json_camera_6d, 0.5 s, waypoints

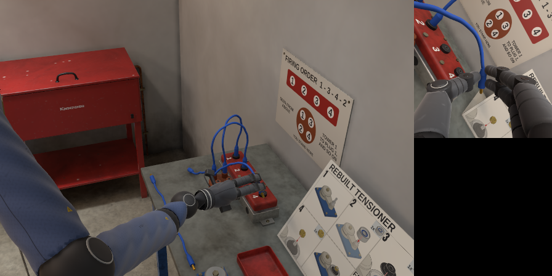R 149 148 1345, 80 -14 58, 48 -43 -77, 7, tips 0 -16 176, 15 12 178, -15 14 179. Base. Camera 1865, 1 -84 -54
{"arm": {"position": [0.149, 0.148, 1.345], "rotation": [-0.355, -0.892, 0.280, 0.476, -0.431, -0.767], "gripper": 0.007, "thumb": [0.000, -0.016, 0.176], "index": [0.015, 0.012, 0.178], "middle": [-0.015, 0.014, 0.179]}, "base": [0.000, 0.000, 0.000]}

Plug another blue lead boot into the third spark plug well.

{"arm": {"position": [0.154, 0.113, 1.410], "rotation": [-0.140, -0.927, -0.348, 0.694, 0.158, -0.702], "gripper": 0.000, "thumb": [0.000, -0.002, 0.171], "index": [0.015, 0.003, 0.174], "middle": [-0.015, 0.003, 0.174]}, "base": [0.000, 0.000, 0.000]}
